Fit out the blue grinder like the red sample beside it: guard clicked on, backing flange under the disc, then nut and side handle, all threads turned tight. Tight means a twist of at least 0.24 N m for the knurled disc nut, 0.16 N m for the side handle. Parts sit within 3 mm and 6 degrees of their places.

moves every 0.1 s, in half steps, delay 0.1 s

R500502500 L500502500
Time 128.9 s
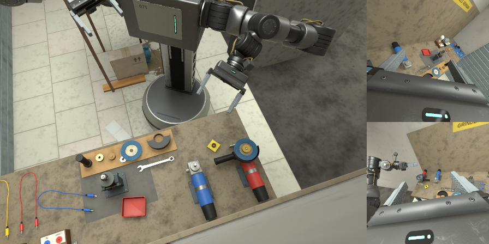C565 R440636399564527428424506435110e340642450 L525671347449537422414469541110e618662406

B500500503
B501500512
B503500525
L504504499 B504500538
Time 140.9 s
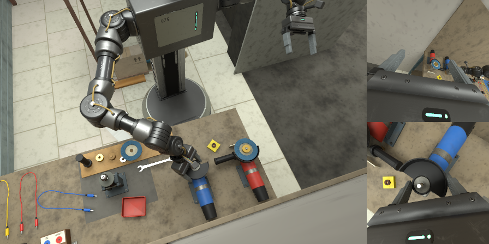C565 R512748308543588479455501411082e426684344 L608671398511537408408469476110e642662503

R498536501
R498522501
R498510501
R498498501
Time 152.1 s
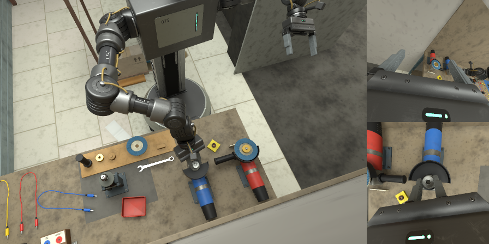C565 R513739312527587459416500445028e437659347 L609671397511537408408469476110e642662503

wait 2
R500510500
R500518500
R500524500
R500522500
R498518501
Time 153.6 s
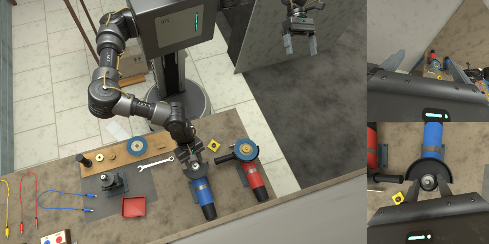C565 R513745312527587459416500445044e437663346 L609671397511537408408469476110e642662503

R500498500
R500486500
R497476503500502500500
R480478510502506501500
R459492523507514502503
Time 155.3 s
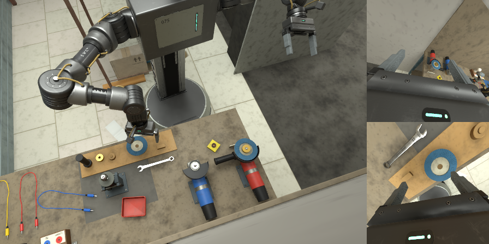C565 R453750345498599487401500514110e399659352 L609671397511537408408469476110e642662503

R477506515505508503500
hold
hold
hold
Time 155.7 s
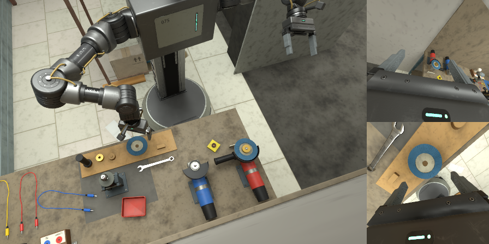C565 R446752349495600492402497521110e394660353 L609671397511537408408469476110e642662503

hold
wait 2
R498514492
R497530484
R496548478
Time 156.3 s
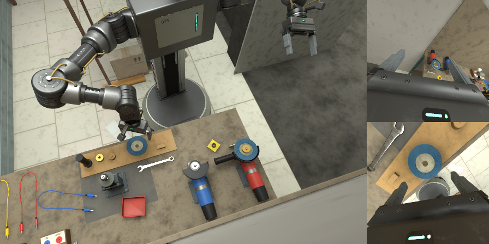C565 R446752349495600492402497521110e394660353 L609671397511537408408469476110e642662503

R495558476e502528493
R494552481
R497536490498500499500
R499518498
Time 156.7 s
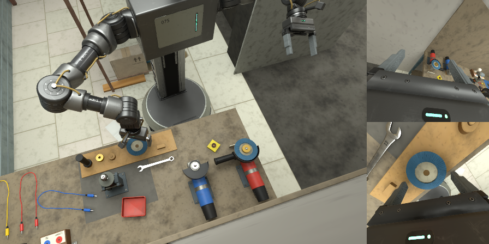C565 R445762344495600493402496521110e395666352 L609671397511537408408469476110e642662503

hold
hold
R500502500500500500471
hold
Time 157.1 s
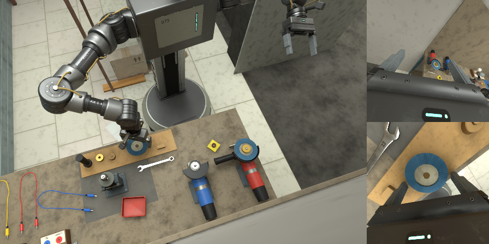C565 R445764344495600492402497521110e395668352 L609671397511537408408469476110e642662503

hold
hold
hold
hold
R502484499
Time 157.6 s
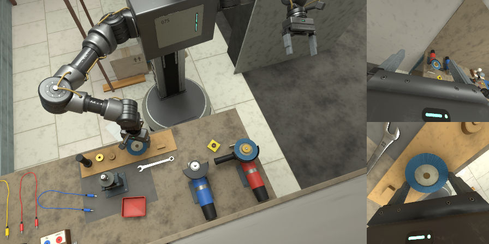C565 R445764344495600492402497521098e395668352 L609671397511537408408469476110e642662503

R506462498500498500500
R524440491502494499500
R544428481502488499500
R568416470502484499500e558424498
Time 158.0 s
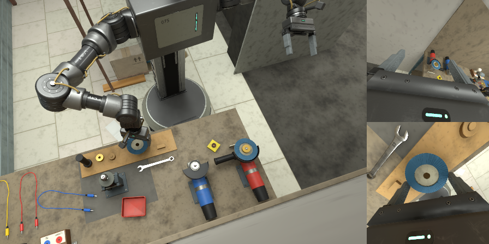C565 R448756343496600492402497519098e395664352 L609671397511537408408469476110e642662503

R583410463504480501500e577410500
R598416459504476499500e589426499
R610432455504474499500e599450496
R616458449504474499500e613470494
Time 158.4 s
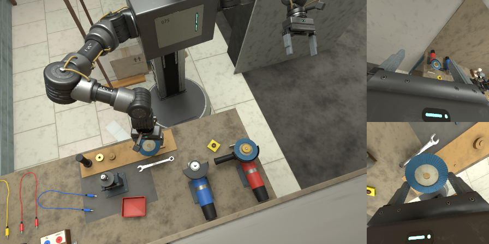C565 R465738335497600494400497504098e409649352 L609671397511537408408469476110e642662503

R624480445504472499500
R625496444503472497500
R626502446503472497500
R618510449503474497500
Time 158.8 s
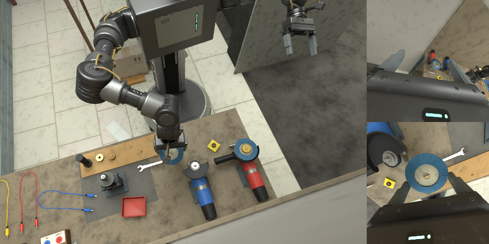C565 R490734324499600498401498484098e434646350 L609671397512537408408469476110e642662503

R605516455501478498500
R577518465499484498500
R548516478500490500500
R520510490500494500500
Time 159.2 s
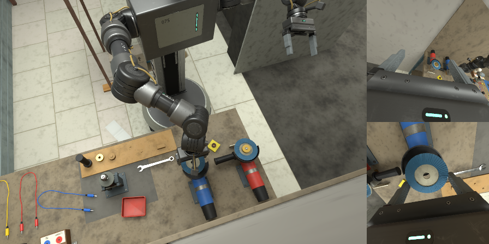C565 R510736316500600500404500470098e459651354 L609671397511537408408469476110e642662503

hold
R498502499
hold
hold
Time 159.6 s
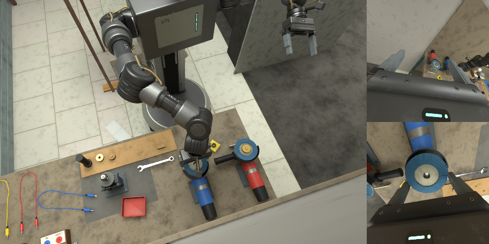C565 R511737316500600500405500469098e464653355 L609671397511537408408469476110e642662503

hold
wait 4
R498502501
hold
hold
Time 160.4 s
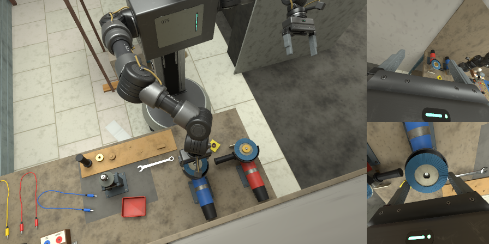C565 R511737316500600500405500469098e463653355 L609671397511537408408469476110e642662503

R500502500
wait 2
R500508500
R500514500
R499520498
